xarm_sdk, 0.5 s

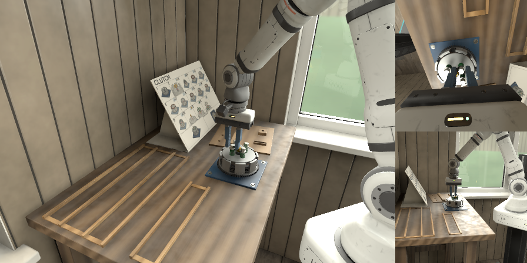R 179 -431 105, 0 0 -100, 68 -74 0, 21. Base. Camera 540 220 507, -31 -84 -44, -94 34 1
arm.set_servo_cartesian([178.9, -431.1, 105.3, -180.0, 0.3, 42.6])
arm.set_gripper_position(166)
base.move(0.0, 0.0, 0.0)

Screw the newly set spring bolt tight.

arm.set_servo_cartesian([178.8, -431.2, 105.2, -180.0, 0.2, 56.7])
base.move(-0.1, 0.0, 0.0)
